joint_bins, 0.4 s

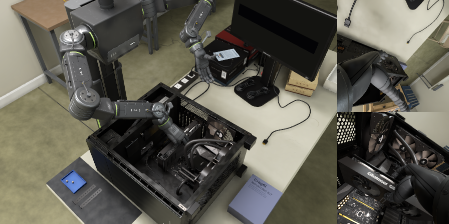R joints 81 35 -114 100 31 -46 101, 548 -84 134, 0 23 -97, 100 1 1, 35, tips 12 14 105, 20 62 105, 5 62 105, -8 36 47, -18 35 42. L joints 105 62 -116 137 31 -59 -96, 519 178 361, 97 -22 0, 0 -1 100, 81, tips 12 31 89, 18 -110 89, 3 -111 91, -11 -111 88, -26 -105 70. Torso joints 779. Base. Camera 1055 -692 1169, -47 49 -73, 74 67 -2

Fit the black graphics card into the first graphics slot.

128 128 128 128 128 128 128 147 127 108 131 129 140 130 128 140 131 128 127 129 128 127 129 128 128 128 128 128 128 128 255 128 128 128 128 128 128 128 128 128 128 128 128 128 128 128 128 128 128 128
